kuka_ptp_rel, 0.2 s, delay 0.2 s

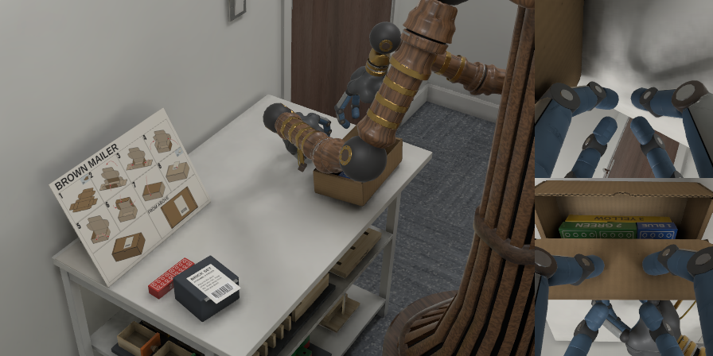R joints -32 13 -27 104 1 -105 -17, 417 220 195, 15 10 -98, 22 97 13, 62, tips 0 -42 178, 43 -2 178, 0 40 178, -40 0 178. L joints -77 -26 73 87 72 -65 -92, 560 265 50, 29 -66 -69, -9 70 -71, 30, tips 0 25 179, 22 1 178, 0 -25 179, -25 0 179. Torso joints 548. Base. Camera -1182 1297 1445, 72 -35 -60, -45 -89 -1

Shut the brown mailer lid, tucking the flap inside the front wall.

R: PTP_REL {A1 0.06, A2 -5.95, A3 -0.60, A4 2.53, A5 -5.97, A6 7.85, A7 -0.04}
R: GRIP(52.8)
R: SET_thumb({thumb_x 0.0, thumb_y -1.8, thumb_z 1.2})
R: SET_index({index_x 1.8, index_y 0.2, index_z 0.6})
R: SET_middle({middle_x 0.0, middle_y 1.4, middle_z 0.9})
R: SET_ring({ring_x -1.9, ring_y 0.0, ring_z 0.9})
L: PTP_REL {A1 -0.08, A2 0.01, A3 0.09, A4 -0.09, A5 0.03, A6 -0.01, A7 -0.04}
L: GRIP(29.6)
L: SET_index({index_x 1.1, index_y -0.4, index_z -0.2})
